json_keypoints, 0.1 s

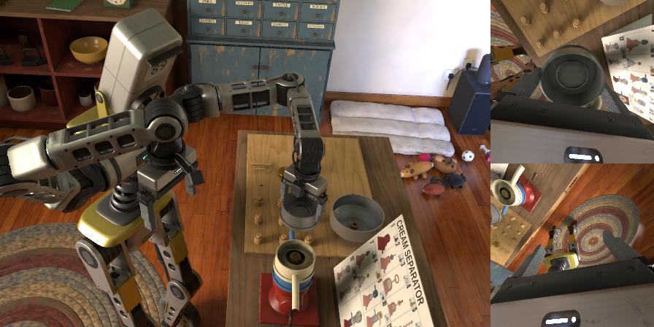R 354 -192 1330, 0 0 -100, 0 -100 0, 110. L 453 211 1054, 0 0 -100, 100 -8 0, 106. Base. Camera 840 -676 2036, -41 63 -66, 82 57 4
{"right": {"points": [354.3, -192.3, 1449.8, 354.3, -127.3, 1329.8, 354.3, -257.3, 1329.8]}, "left": {"points": [453.8, 210.6, 1173.9, 516.0, 206.1, 1053.7, 390.8, 216.2, 1054.1]}, "base": [0.0, 0.0, 0.000]}

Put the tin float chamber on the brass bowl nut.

{"right": {"points": [354.2, -192.5, 1449.8, 354.2, -127.4, 1329.9, 354.2, -257.4, 1329.8]}, "left": {"points": [475.2, 161.5, 1188.6, 535.0, 157.0, 1068.7, 415.4, 166.8, 1068.6]}}
